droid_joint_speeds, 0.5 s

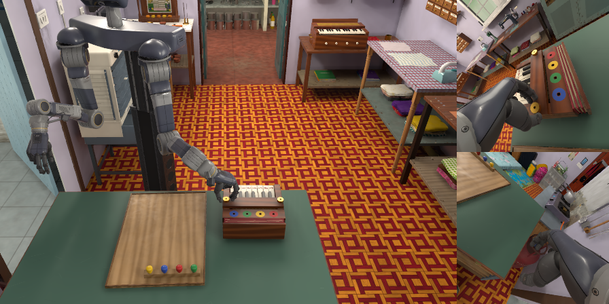R joints -34 10 32 114 12 -89 -26, 440 -118 998, 0 0 -100, 86 50 0, 64, tips 15 7 125, 24 86 125, 6 86 125, -10 40 66, -22 39 59. L joints 47 25 4 80 -39 -98 76, 268 604 940, 0 0 -100, 70 -71 0, 29, tips 15 -25 124, 23 -69 126, 6 -69 126, -10 -41 65, -21 -39 59. Torso joints 708. Base. Camera 1244 1050 1890, -75 -34 -56, -41 91 0

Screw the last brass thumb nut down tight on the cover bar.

[0.00, 0.00, 0.00, 0.01, 0.00, 0.00, 0.00, 0.33, 0.000, 0.000, 0.000, 0.000, 0.000, 0.000, 0.000, 0.000, 0.000, 0.000, 0.000, 0.000, 0.000, 0.000, 0.000, -0.07, 0.55, 0.32, -0.82, -0.13, -0.51, 1.23, 0.69, 0.000, 0.000, 0.000, 0.000, 0.000, 0.000, 0.000, 0.000, 0.000, 0.000, 0.000, 0.000, 0.000, 0.000, 0.000, 0.000, 0.000, 0.000, 0.000]
